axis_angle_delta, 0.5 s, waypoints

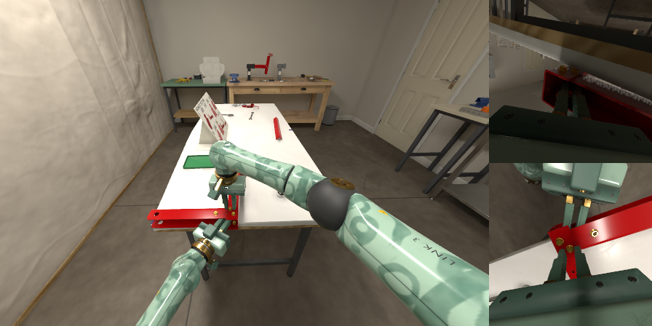R 563 51 79, -2 -3 -100, 11 99 -3, 17. L 546 57 42, 87 -49 0, 49 87 -4, 10. Base. Head 0 35. Camera 178 0 532, 82 0 -57, 0 -100 0

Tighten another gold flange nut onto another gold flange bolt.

right position: -0.3 0.5 0.0; rotation: 0.02 0.03 1.00 63.2
left position: 0.0 0.0 0.0; rotation: -0.30 -0.92 -0.23 0.1; gripper: 0.0
base: 0.0 0.0 0.0
